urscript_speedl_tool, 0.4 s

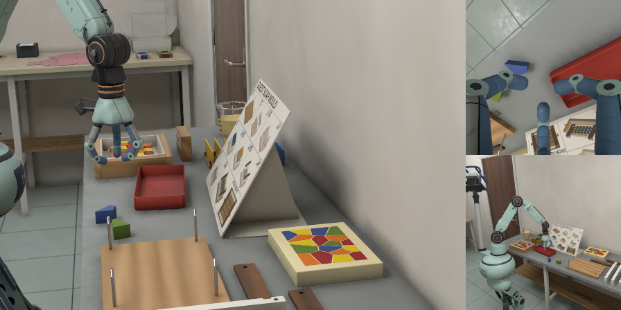R -281 460 1689, 0 100 1, 83 0 56, 36, tips 0 -31 136, 21 12 132, -20 12 132. Base. Camera 586, -1 26 97, 100 3 0

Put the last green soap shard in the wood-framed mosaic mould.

speedl(in_tool([-0.192, -0.089, 0.019, 0.00, -0.01, 0.83]), a=5)
rq_move(190)
set_thumb([0.000, 0.012, -0.003])
set_index([0.000, 0.000, 0.000])
set_middle([0.000, -0.001, 0.003])
set_base([0.000, 0.000, 0.000])
